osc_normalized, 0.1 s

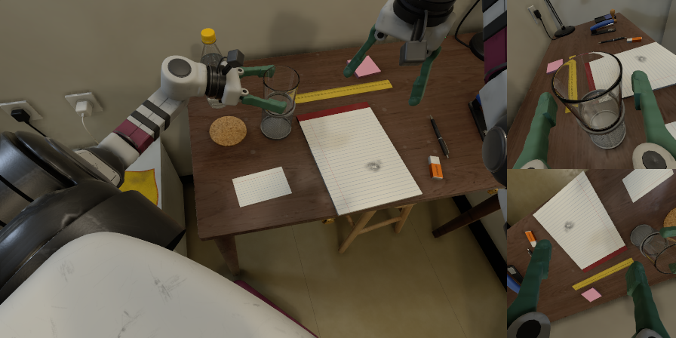R 523 64 270, 0 0 -100, 0 100 0, 100. L 517 266 147, 67 -68 -30, -71 -70 0, 100. Camera 105 38 604, 41 28 -87, 57 -82 0

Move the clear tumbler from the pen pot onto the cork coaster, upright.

[0.000, 0.000, 0.000, 0.000, 0.000, 0.000, -1.00, 0.007, -0.005, -0.002, 0.000, 0.000, 0.000, -1.00]
